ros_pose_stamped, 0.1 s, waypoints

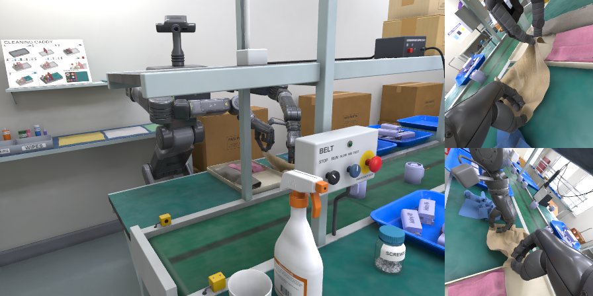R 498 169 101, 5 5 -100, 67 74 7, 0, tips 17 34 124, 24 50 125, 8 46 125, -10 43 56, -22 42 51. L 508 307 15, 1 0 -100, -81 59 -1, 13, tips 15 -31 125, 24 -59 126, 6 -58 125, -10 -40 66, -22 -39 59. Base. Camera 1482 -620 461, -83 49 -27, 51 86 -5
right_pose: {position: {x: 0.4976, y: 0.1685, z: 0.1013}, orientation: {x: 0.357, y: 0.934, z: 0.032, w: 0.013}}
right_gripper: {position: 0.0000}
right_thumb: {thumb_x: 0.0168, thumb_y: 0.0343, thumb_z: 0.1239}
right_index: {index_x: 0.0241, index_y: 0.0496, index_z: 0.1246}
right_middle: {middle_x: 0.0075, middle_y: 0.0464, middle_z: 0.1251}
right_ring: {ring_x: -0.0101, ring_y: 0.0433, ring_z: 0.0558}
right_little: {little_x: -0.0218, little_y: 0.0420, little_z: 0.0510}
left_pose: {position: {x: 0.5078, y: 0.3070, z: 0.0153}, orientation: {x: -0.454, y: 0.891, z: -0.002, w: 0.004}}
left_gripper: {position: 0.0131}
left_thumb: {thumb_x: 0.0149, thumb_y: -0.0307, thumb_z: 0.1247}
left_index: {index_x: 0.0242, index_y: -0.0594, index_z: 0.1257}
left_middle: {middle_x: 0.0062, middle_y: -0.0582, middle_z: 0.1255}
left_ring: {ring_x: -0.0098, ring_y: -0.0402, ring_z: 0.0660}
left_little: {little_x: -0.0217, little_y: -0.0395, little_z: 0.0591}
base: {forward: 0.0000, left: 0.0000, turn_left: 0.000}

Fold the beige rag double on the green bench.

right_pose: {position: {x: 0.4982, y: 0.1686, z: 0.1004}, orientation: {x: 0.361, y: 0.932, z: 0.032, w: 0.012}}
right_thumb: {thumb_x: 0.0164, thumb_y: 0.0499, thumb_z: 0.1184}
right_index: {index_x: 0.0219, index_y: 0.0430, index_z: 0.1217}
right_middle: {middle_x: 0.0055, middle_y: 0.0394, middle_z: 0.1207}
right_ring: {ring_x: -0.0102, ring_y: 0.0436, ring_z: 0.0556}
right_little: {little_x: -0.0214, little_y: 0.0420, little_z: 0.0510}
left_pose: {position: {x: 0.5066, y: 0.3075, z: 0.0125}, orientation: {x: -0.459, y: 0.888, z: 0.000, w: 0.003}}
left_gripper: {position: 0.0061}
left_thumb: {thumb_x: 0.0149, thumb_y: -0.0347, thumb_z: 0.1246}
left_index: {index_x: 0.0234, index_y: -0.0542, index_z: 0.1252}
left_middle: {middle_x: 0.0062, middle_y: -0.0548, middle_z: 0.1254}
left_ring: {ring_x: -0.0098, ring_y: -0.0406, ring_z: 0.0659}
left_little: {little_x: -0.0212, little_y: -0.0397, little_z: 0.0587}
base: {forward: 0.0000, left: 0.0006, turn_left: 0.000}
